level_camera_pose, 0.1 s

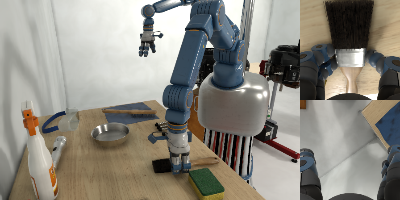R -11 176 1288, 0 100 0, -43 0 -90, 115, tips 0 -72 116, 15 70 117, -15 70 117. L 76 429 581, 0 100 0, -16 0 99, 45, tips 0 35 115, 15 -32 117, -15 -33 117. Camera 450, -1 35 94, 100 2 0
R497544572500600500457500410115t500500500i500500500m500500500 L519607395500600500484500599045t500500500i500500500m500500500

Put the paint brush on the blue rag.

L519603395500600500484500599031t500486495i500512496m500512496
